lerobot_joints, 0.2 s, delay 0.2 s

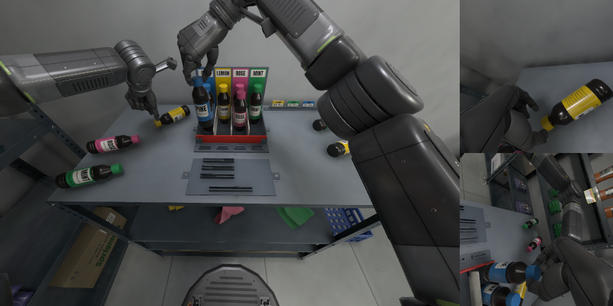R joints 112 -2 -64 41 115 -90 -85, 559 102 1121, 32 26 -91, -63 77 0, 12, tips 15 28 124, 15 65 126, 6 45 62, -11 42 56, -22 42 51. L joints 122 38 -115 80 75 -81 87, 629 305 964, -3 -2 -100, -70 -71 4, 23, tips 15 -21 124, 15 -73 126, 6 -44 74, -10 -40 66, -22 -39 59. Torso joints 207. Base. Head 2 40. Camera 143 4 1291, 67 2 -74, 3 -100 0
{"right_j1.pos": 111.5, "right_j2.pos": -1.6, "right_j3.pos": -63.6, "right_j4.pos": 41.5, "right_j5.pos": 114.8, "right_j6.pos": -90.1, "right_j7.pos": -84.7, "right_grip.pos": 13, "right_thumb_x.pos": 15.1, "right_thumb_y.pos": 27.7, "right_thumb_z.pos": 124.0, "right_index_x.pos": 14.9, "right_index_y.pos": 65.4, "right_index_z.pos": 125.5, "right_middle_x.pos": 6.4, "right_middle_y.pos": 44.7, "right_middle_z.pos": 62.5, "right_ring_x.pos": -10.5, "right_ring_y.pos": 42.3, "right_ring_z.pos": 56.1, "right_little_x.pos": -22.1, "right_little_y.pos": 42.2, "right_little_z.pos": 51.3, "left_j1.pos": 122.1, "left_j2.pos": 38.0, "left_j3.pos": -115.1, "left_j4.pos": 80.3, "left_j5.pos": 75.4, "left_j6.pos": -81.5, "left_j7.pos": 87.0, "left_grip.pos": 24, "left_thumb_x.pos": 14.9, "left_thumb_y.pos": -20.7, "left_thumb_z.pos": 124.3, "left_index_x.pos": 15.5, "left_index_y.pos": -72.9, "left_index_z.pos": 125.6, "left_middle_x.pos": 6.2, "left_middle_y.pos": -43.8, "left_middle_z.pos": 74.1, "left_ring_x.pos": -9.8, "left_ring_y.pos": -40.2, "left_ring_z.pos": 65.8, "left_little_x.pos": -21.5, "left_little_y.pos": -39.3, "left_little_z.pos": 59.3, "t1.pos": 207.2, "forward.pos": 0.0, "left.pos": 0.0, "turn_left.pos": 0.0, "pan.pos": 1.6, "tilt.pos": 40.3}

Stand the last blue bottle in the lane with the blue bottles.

{"right_j1.pos": 109.6, "right_j2.pos": 2.1, "right_j3.pos": -64.8, "right_j4.pos": 47.6, "right_j5.pos": 116.4, "right_j6.pos": -85.4, "right_j7.pos": -85.0, "right_grip.pos": 0, "right_thumb_x.pos": 17.1, "right_thumb_y.pos": 44.4, "right_thumb_z.pos": 119.1, "right_index_x.pos": 17.4, "right_index_y.pos": 49.2, "right_index_z.pos": 120.6, "right_middle_x.pos": 6.4, "right_middle_y.pos": 44.8, "right_middle_z.pos": 62.4, "right_ring_x.pos": -10.7, "right_ring_y.pos": 42.6, "right_ring_z.pos": 55.9, "right_little_x.pos": -21.7, "right_little_y.pos": 42.1, "right_little_z.pos": 51.3, "left_j1.pos": 119.4, "left_j2.pos": 38.3, "left_j3.pos": -115.8, "left_j4.pos": 81.5, "left_j5.pos": 73.3, "left_j6.pos": -79.6, "left_j7.pos": 90.1, "left_grip.pos": 24, "left_thumb_x.pos": 15.0, "left_thumb_y.pos": -20.3, "left_thumb_z.pos": 124.9, "left_index_x.pos": 15.4, "left_index_y.pos": -72.9, "left_index_z.pos": 125.5, "left_middle_x.pos": 6.1, "left_middle_y.pos": -43.9, "left_middle_z.pos": 74.3, "left_ring_x.pos": -9.9, "left_ring_y.pos": -40.2, "left_ring_z.pos": 65.2, "left_little_x.pos": -21.1, "left_little_y.pos": -39.2, "left_little_z.pos": 59.5, "t1.pos": 205.7, "forward.pos": 0.0, "left.pos": 0.0, "turn_left.pos": 0.0, "pan.pos": 1.6, "tilt.pos": 40.2}
